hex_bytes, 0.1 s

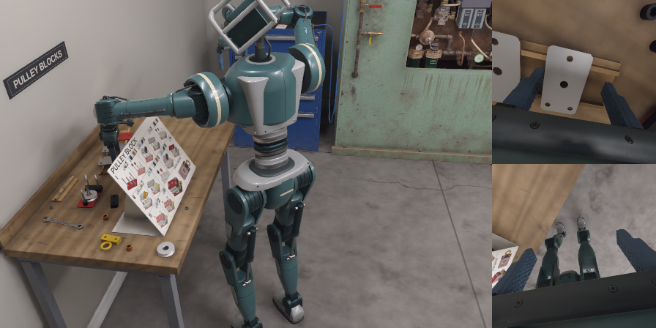R -79 692 1802, 0 100 0, 82 0 58, 110. L -586 985 1575, 0 100 0, 10 0 -99, 80. Base. Camera 1042, -2 56 83, 100 4 0

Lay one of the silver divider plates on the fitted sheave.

80080080080080080000079F7C680080080080046F800800800
